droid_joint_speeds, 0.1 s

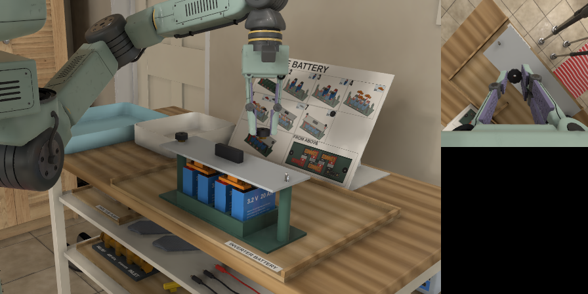R joints -35 114 69 98 50 98 59, 608 -203 213, -16 -17 -97, -73 69 0, 26. Torso joints 604. Base. Camera -85 -820 471, 65 69 -31, 73 -68 2

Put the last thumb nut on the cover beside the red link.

[0.44, -0.04, 0.01, 0.05, 0.23, -0.17, -1.06, 0.88, 0.012, 0.000, 0.000, 0.00]
